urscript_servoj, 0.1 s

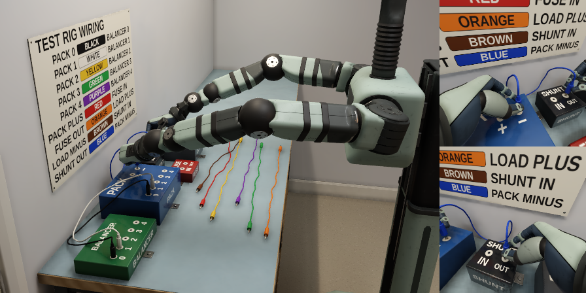R joints 99 11 36 48 -7 -12 4, 743 -48 96, 12 69 -71, 99 -9 8, 0, tips 13 31 105, 13 49 106, 5 38 53, -9 36 47. L joints 102 20 39 51 -6 -20 1, 734 109 110, 6 -71 -70, -100 -8 -1, 1, tips 12 -31 105, 13 -51 106, 6 -38 55, -8 -36 48. Torso joints 686. Base. Camera 265 1253 678, 17 -90 -40, -98 -19 1
servoj([1.7350, 0.1899, 0.6299, 0.8416, -0.1239, -0.2079, 0.0746]) # right
rq_move(255) # right
set_thumb([0.013, 0.031, 0.105]) # right
set_index([0.013, 0.049, 0.106]) # right
set_middle([0.005, 0.038, 0.053]) # right
set_ring([-0.009, 0.036, 0.047]) # right
servoj([1.7785, 0.3431, 0.6728, 0.8981, -0.1079, -0.3420, 0.0131]) # left
rq_move(252) # left
set_thumb([0.012, -0.031, 0.105]) # left
set_index([0.013, -0.051, 0.106]) # left
set_middle([0.006, -0.038, 0.055]) # left
set_ring([-0.008, -0.036, 0.048]) # left
set_torso([0.686])
set_base([0.000, 0.000, 0.0000])

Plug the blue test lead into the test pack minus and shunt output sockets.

servoj([1.7226, 0.1866, 0.6298, 0.8295, -0.1280, -0.2087, 0.0728]) # right
set_thumb([0.014, 0.047, 0.099]) # right
set_index([0.016, 0.031, 0.100]) # right
set_ring([-0.009, 0.035, 0.047]) # right
servoj([1.7670, 0.3395, 0.6733, 0.8879, -0.1113, -0.3430, 0.0119]) # left
rq_move(255) # left
set_thumb([0.013, -0.038, 0.102]) # left
set_index([0.014, -0.042, 0.103]) # left
set_middle([0.006, -0.038, 0.054]) # left
set_base([0.000, 0.000, -0.0003])
